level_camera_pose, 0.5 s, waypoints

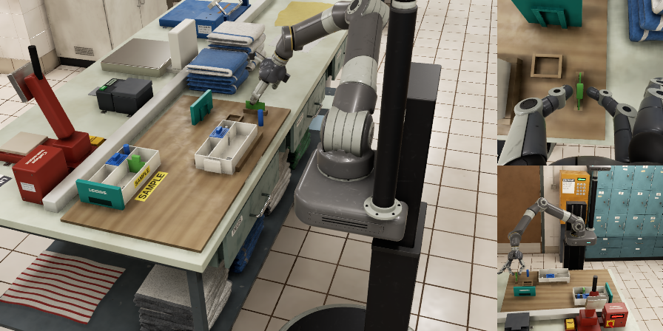R -16 985 1936, -48 87 15, 35 3 94, 24, tips 0 -25 175, 30 121 160, 0 22 177, -30 122 159. Base. Camera 1946, -3 56 83, 100 5 0
R496746734452587515535503594024t500500500i500500500m500500500r500500500 B500500500

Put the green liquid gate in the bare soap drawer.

R496746734452587515534503594018t500505501i500504497m500498501r500503497
